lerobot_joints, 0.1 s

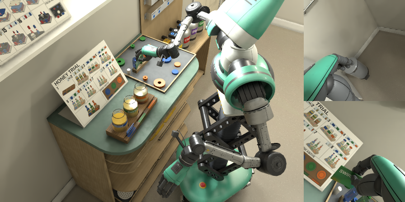R joints 57 70 -77 137 3 -93 94, 452 -276 1001, 38 -26 -89, 80 -40 46, 0, tips 19 57 118, 22 68 127, 4 71 126, -9 33 68, -20 34 62. L joints -24 40 34 133 29 -87 38, 350 454 970, -1 2 -100, -82 -57 0, 96, tips 15 12 123, 21 -106 124, 4 -106 125, -12 -107 122, -28 -104 102. Torso joints 318. Base. Camera 448 1001 2083, -3 -67 -74, -100 5 -1
{"right_j1.pos": 56.8, "right_j2.pos": 69.7, "right_j3.pos": -76.6, "right_j4.pos": 136.7, "right_j5.pos": 2.5, "right_j6.pos": -93.3, "right_j7.pos": 94.0, "right_grip.pos": 0, "right_thumb_x.pos": 18.6, "right_thumb_y.pos": 57.3, "right_thumb_z.pos": 117.5, "right_index_x.pos": 22.1, "right_index_y.pos": 67.6, "right_index_z.pos": 126.5, "right_middle_x.pos": 4.5, "right_middle_y.pos": 71.2, "right_middle_z.pos": 125.8, "right_ring_x.pos": -8.9, "right_ring_y.pos": 33.0, "right_ring_z.pos": 67.5, "right_little_x.pos": -19.5, "right_little_y.pos": 33.7, "right_little_z.pos": 61.7, "left_j1.pos": -23.5, "left_j2.pos": 40.5, "left_j3.pos": 34.2, "left_j4.pos": 132.8, "left_j5.pos": 29.1, "left_j6.pos": -87.0, "left_j7.pos": 37.5, "left_grip.pos": 100, "left_thumb_x.pos": 15.1, "left_thumb_y.pos": 12.0, "left_thumb_z.pos": 123.1, "left_index_x.pos": 21.1, "left_index_y.pos": -105.7, "left_index_z.pos": 124.2, "left_middle_x.pos": 4.0, "left_middle_y.pos": -106.2, "left_middle_z.pos": 125.3, "left_ring_x.pos": -12.5, "left_ring_y.pos": -106.9, "left_ring_z.pos": 121.5, "left_little_x.pos": -28.1, "left_little_y.pos": -104.4, "left_little_z.pos": 102.2, "t1.pos": 318.0, "forward.pos": 0.0, "left.pos": 0.0, "turn_left.pos": 0.0}

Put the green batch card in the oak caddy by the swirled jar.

{"right_j1.pos": 59.8, "right_j2.pos": 57.7, "right_j3.pos": -78.3, "right_j4.pos": 133.7, "right_j5.pos": 1.3, "right_j6.pos": -102.3, "right_j7.pos": 91.7, "right_grip.pos": 1, "right_thumb_x.pos": 19.7, "right_thumb_y.pos": 62.5, "right_thumb_z.pos": 114.9, "right_index_x.pos": 21.5, "right_index_y.pos": 60.2, "right_index_z.pos": 124.8, "right_middle_x.pos": 4.4, "right_middle_y.pos": 69.4, "right_middle_z.pos": 125.4, "right_ring_x.pos": -9.8, "right_ring_y.pos": 33.1, "right_ring_z.pos": 67.4, "right_little_x.pos": -18.5, "right_little_y.pos": 34.1, "right_little_z.pos": 61.5, "left_j1.pos": -23.6, "left_j2.pos": 40.4, "left_j3.pos": 34.2, "left_j4.pos": 132.8, "left_j5.pos": 29.2, "left_j6.pos": -86.9, "left_j7.pos": 37.5, "left_grip.pos": 100, "left_thumb_x.pos": 15.1, "left_thumb_y.pos": 12.0, "left_thumb_z.pos": 123.1, "left_index_x.pos": 21.1, "left_index_y.pos": -105.7, "left_index_z.pos": 124.2, "left_middle_x.pos": 4.0, "left_middle_y.pos": -106.2, "left_middle_z.pos": 125.3, "left_ring_x.pos": -12.5, "left_ring_y.pos": -106.9, "left_ring_z.pos": 121.5, "left_little_x.pos": -28.1, "left_little_y.pos": -104.4, "left_little_z.pos": 102.2, "t1.pos": 318.0, "forward.pos": 0.1, "left.pos": 0.0, "turn_left.pos": 0.0}
